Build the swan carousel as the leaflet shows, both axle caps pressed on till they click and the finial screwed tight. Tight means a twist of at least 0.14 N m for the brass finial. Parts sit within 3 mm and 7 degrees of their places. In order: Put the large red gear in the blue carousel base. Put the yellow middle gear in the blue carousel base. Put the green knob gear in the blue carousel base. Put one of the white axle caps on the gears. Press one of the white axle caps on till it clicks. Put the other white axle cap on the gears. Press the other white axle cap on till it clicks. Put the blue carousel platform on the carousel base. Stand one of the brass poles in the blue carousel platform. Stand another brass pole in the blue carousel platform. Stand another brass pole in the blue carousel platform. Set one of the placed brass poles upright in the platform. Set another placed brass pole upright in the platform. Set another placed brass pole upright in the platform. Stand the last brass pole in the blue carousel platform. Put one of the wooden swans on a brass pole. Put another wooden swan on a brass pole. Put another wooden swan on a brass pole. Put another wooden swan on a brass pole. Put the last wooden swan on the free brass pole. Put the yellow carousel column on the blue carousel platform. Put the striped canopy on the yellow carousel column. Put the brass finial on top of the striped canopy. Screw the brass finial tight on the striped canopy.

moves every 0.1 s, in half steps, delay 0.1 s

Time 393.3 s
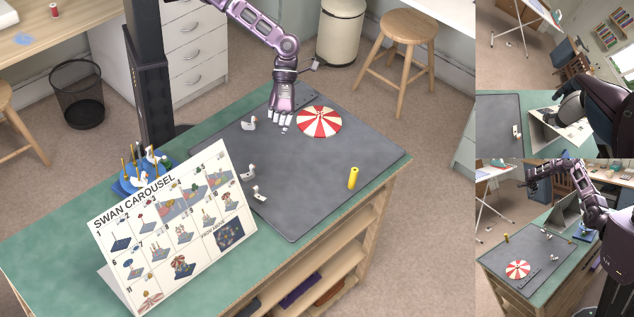C547 R529769525493600496496496400018t512518604i512561606m506537562r491534556l482533550e479702587

hold
hold
hold
hold
hold
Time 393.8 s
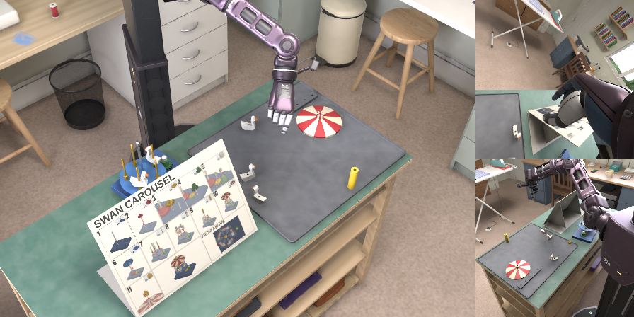C547 R528769525493600496496496400018t512518604i512561606m506537562r491534556l482533550e479703587

R491512506500502500500
R483532505500508500500
R475562507502520500500
R471586508502530500500
R469596508502538502500
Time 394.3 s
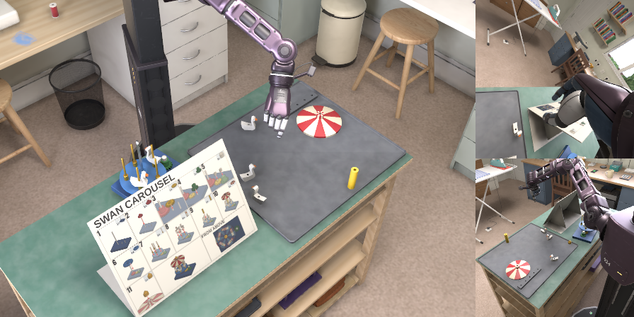C547 R525775525493600497490497401018t512518604i512561606m506537562r491534556l482533550e479704586

R471594510502540502500
R473588509500540502500
R473586509500542502500
R473586507500540500500
R475592507502540500500
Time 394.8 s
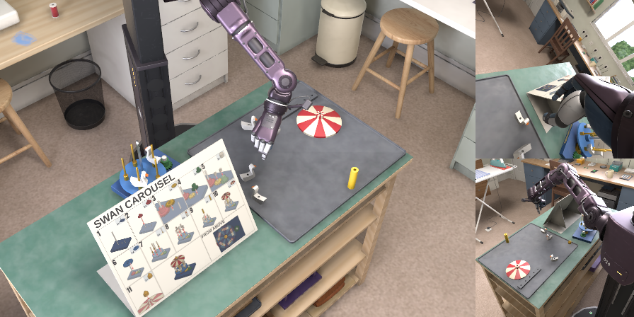C547 R518798527492600502458498409018t512518604i512561606m506537562r491534556l482533550e487716584

R475598507502538500500
R475598507502532500500
R481582506500518500500
R491560506
R497532505
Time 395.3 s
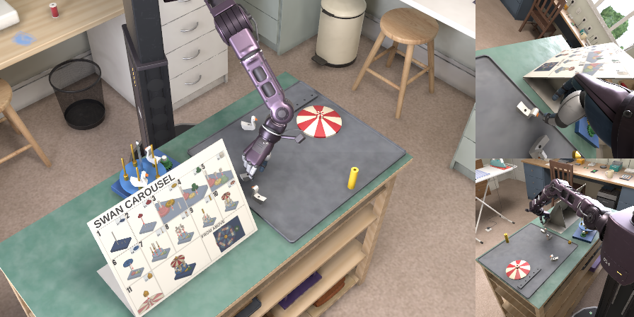C547 R512822528494600506434500425018t512518604i512561606m506537562r491534556l482533550e496734583

R499512504500500500500
hold
hold
R500518502i500498500
R500538502500502500500t501505499i501493499m500500499r500500499l500500499
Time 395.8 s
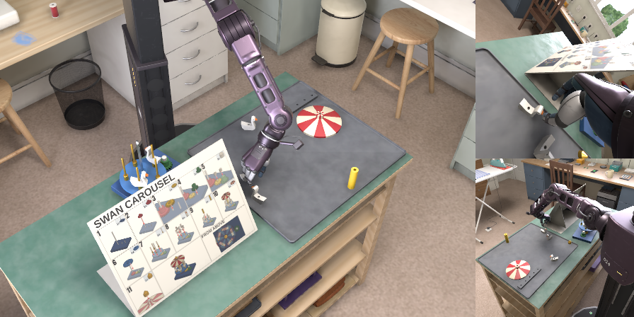C547 R512826528493600506434500425018t512518604i512561606m506537562r491534556l482533550e497738584

R500544502t500503500i500497500m499500500r500499500l500499500
R500534502t501504499i501495499r500500499l500500499
R500522502t500500501i500501500m500500501r500500501l500500501
R501514504
hold
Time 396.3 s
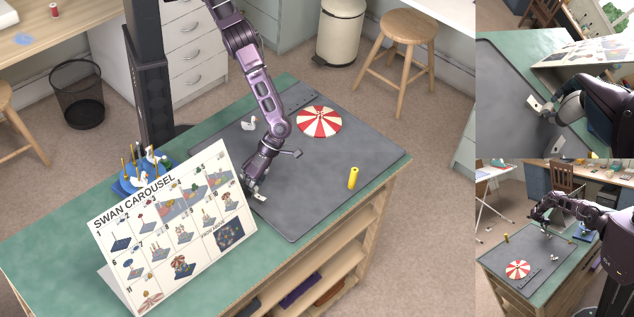C547 R512835528494600506433500426011t513522604i513555605m505537562r492534555l482533550e500747586

R498502502
Rr500500499
Rl500500499
hold
Rt500506499i500496500
hold
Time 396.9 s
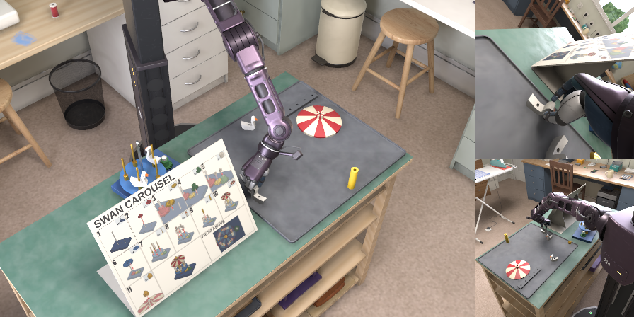C547 R512836528494600506433500426013t513521605i513557605m505537562r492534555l482533550e500748586

Rt500506500i500496500
Rt500504500i500496500
Rt500504500i500495500
Rt500502499i500497499
R501498504t501505498i501495498m500500498r500500498l501500498
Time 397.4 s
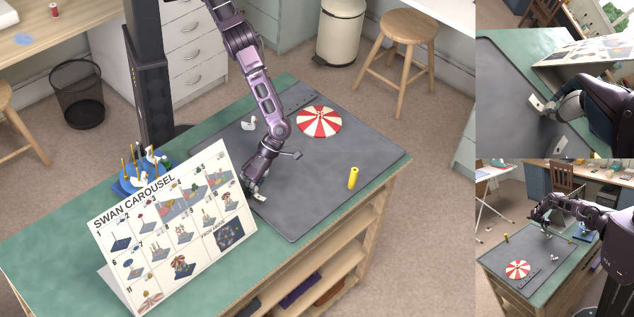C547 R512836528494600506433500426005t513527605i513553606m505537562r492534555l482533550e500748586

Rm500500497
R501494504t501508498i501494498r500500497
R499488504m500500497l500500498
R499478504t500507499m500500497r500500498
R498466502i501493499r500501498l500500498
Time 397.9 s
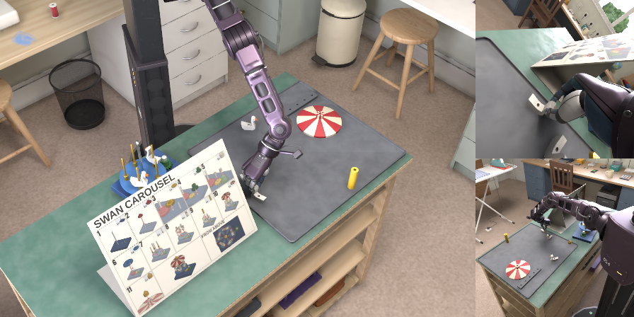C547 R512835528493600506433500426004t513528604i513552605m506537559r492533552l482533547e500747586

R501466504
Rm500500498l500501499
hold
hold
R503480514500494500500
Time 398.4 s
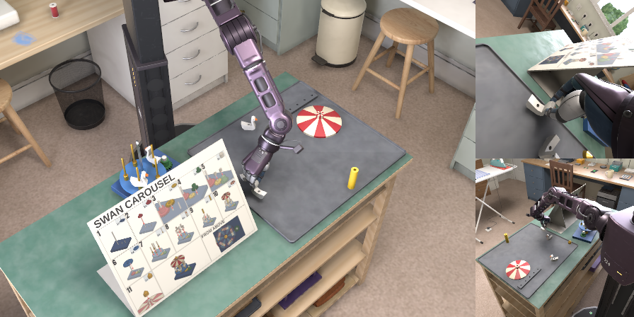C547 R512830528494600506433500426004t513528605i513552606m506537556r492534550l482534545e498742585

R505460526500486500500
R509450535498474500500
R512452541498466500500
R514456540500460500500e467438496
R513462538500460500500e467448498
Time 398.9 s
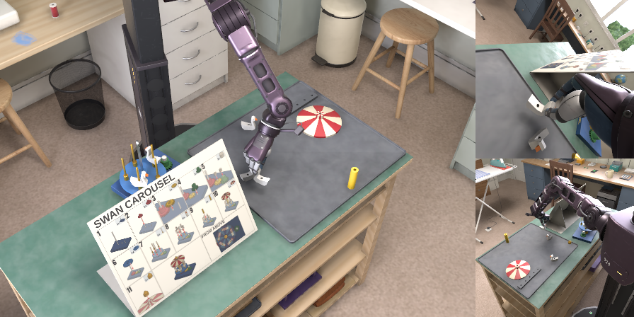C547 R514821534492600503448499414004t513528605i513552606m506537556r492534550l482534545e494729583

R511466537500460500500
R509468537500460500500
R509468535500460500500
R510470533500460498500
R510470533500460498500
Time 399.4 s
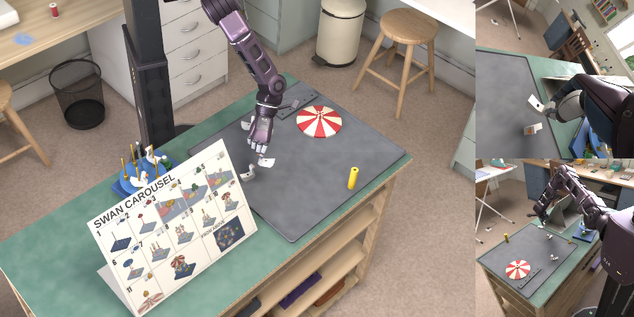C547 R516813543492600500481498402004t513528605i513552606m506537556r492534550l482534545e487716583

R508472533500460500500
R508472533500460500500
R510472533500460500500
R510472533500460498500
R510474533500460498500
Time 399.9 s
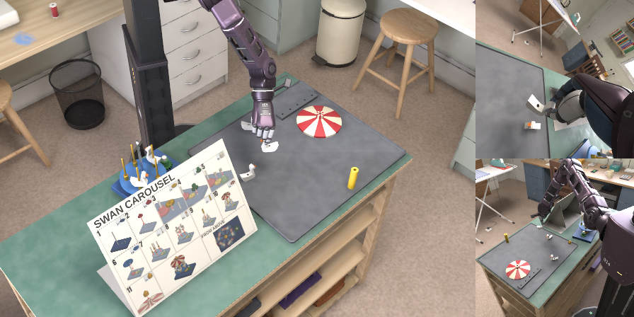C547 R519806550493600497516498401004t513528605i513552606m506537556r492534550l482534545e482707586

R508474531500460500500
R508472531500460500500
R510472533502460498500
R511472535502460498500
R509472537500460500500
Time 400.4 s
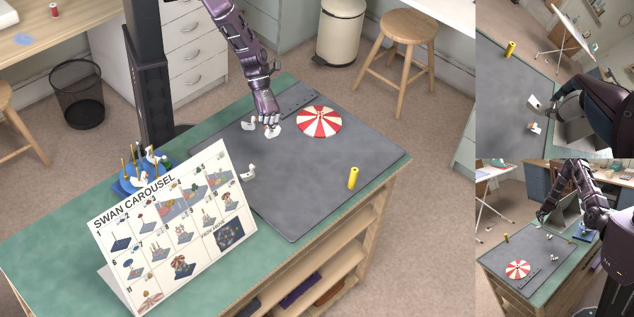C547 R521799558496600495549498413004t513528605i513552606m506537556r492534550l482534545e475700588

R511470537500460500500e463484507
R511470537500460498500e452494503
R511470539500460498500e450498503
R512468542500460498500e459494508
R515466546502462500500e467490510
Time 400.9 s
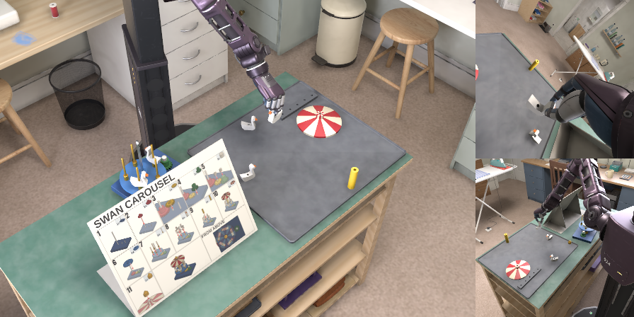C547 R524792566498600493576497435004t513528605i513552606m506537556r492534550l482534545e465697590

R518468554502468500500e475492509
R521474557500476500500e480498504
R514484540500488498500
hold
hold
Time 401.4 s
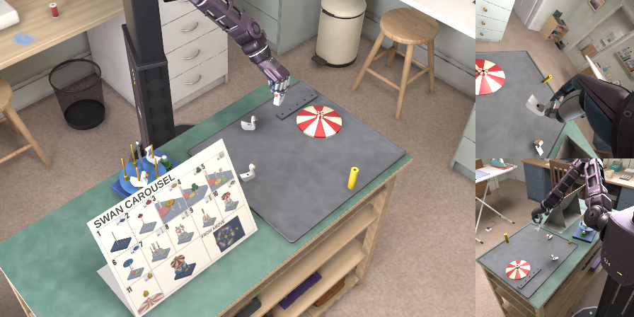C547 R527786577501600493588496452004t513528605i513552606m506537556r492534550l482534545e459695591

hold
Rt502507498r500501499
R501500504 B499500499
B495500492
B487501479
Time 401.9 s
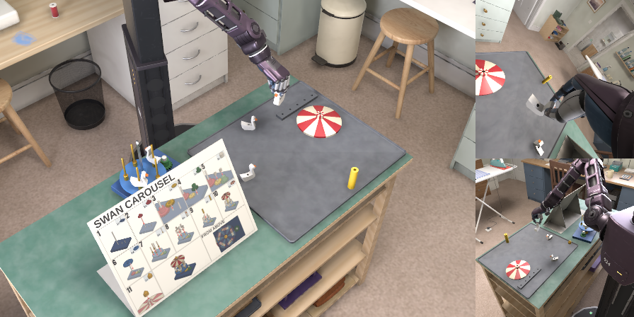C547 R527786577501600493587496451004t514528605i513552606m506537556r492535550l482534545e458696591

B477501464
B468502451
B461503441
B457503433
B454503428
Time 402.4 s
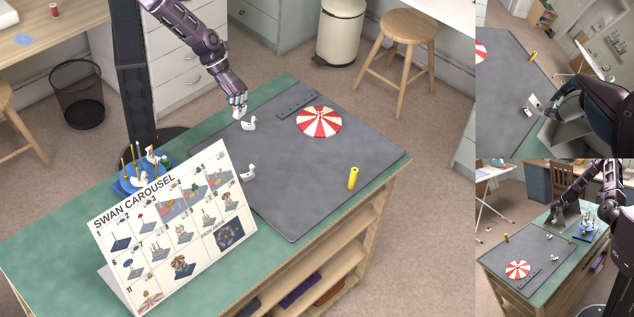C547 R492786560499600493578496437004t514528605i513552606m506537556r492535550l482534545e431696587

B454504428
B456504430
B460504436
Rt500507498 B465503446
B472502457
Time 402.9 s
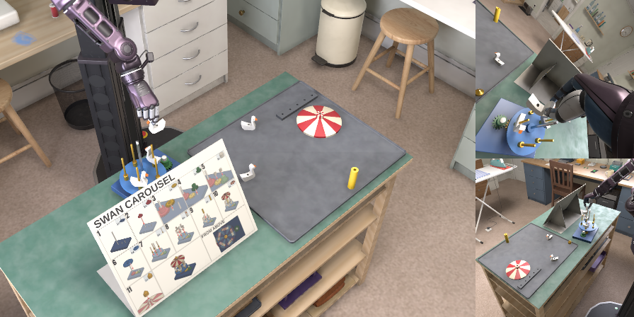C547 R433786547498600494559496420004t514528605i513552606m506537556r492535550l482534545e381696588

R506500501500500502500 B481501471
B491500485
hold
hold
hold
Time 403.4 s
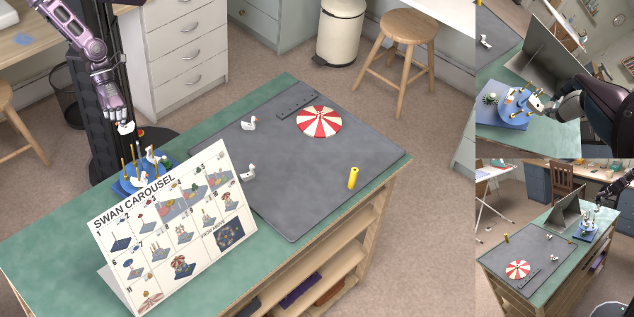C547 R417786546497600494553496415004t513528605i513552606m506537556r492535550l482534545e364695591

hold
R498510502
R504522501500498500500
R508530500
R506528501e487536486
